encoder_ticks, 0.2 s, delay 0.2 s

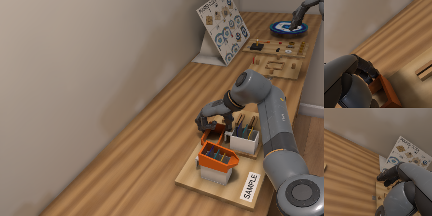R joints 75 58 -37 106 -114 100 -126, 531 -86 1090, 0 0 -100, 100 0 0, 96, tips 17 -13 122, 29 106 124, 6 107 125, -18 107 121. L joints 31 60 -39 114 30 -82 74, 602 272 849, 1 0 -100, -92 -40 -1, 54, tips 16 -10 124, 27 -81 125, 6 -81 125, -13 -40 66. Torso joints 571. Camera 102 802 1436, 69 -46 -56, -61 -79 -11
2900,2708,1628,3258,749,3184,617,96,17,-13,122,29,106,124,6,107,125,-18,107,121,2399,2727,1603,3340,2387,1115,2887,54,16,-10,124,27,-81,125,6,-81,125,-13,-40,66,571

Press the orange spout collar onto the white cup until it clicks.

2900,2708,1628,3259,749,3184,617,96,17,-13,122,29,106,124,6,107,125,-18,107,121,2401,2728,1605,3342,2390,1111,2886,37,21,-58,109,25,-56,120,6,-58,117,-13,-40,61,571
